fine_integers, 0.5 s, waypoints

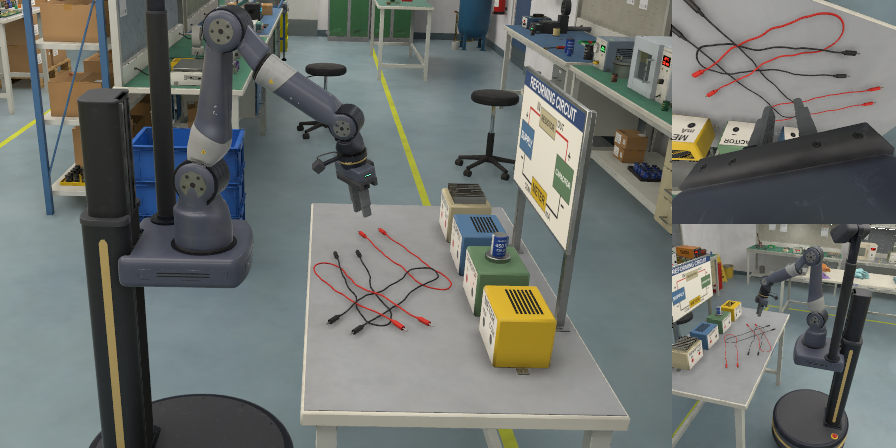R 450 -53 206, 20 10 -97, -49 87 -1, 30. Base. Camera 343 -1799 853, 2 93 -37, 100 -1 3
44955,-5277,20615,-7447,28195,729,3000,0,0,0

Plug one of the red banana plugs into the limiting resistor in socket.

49052,9535,16647,-15007,24616,2105,3000,2,6,0
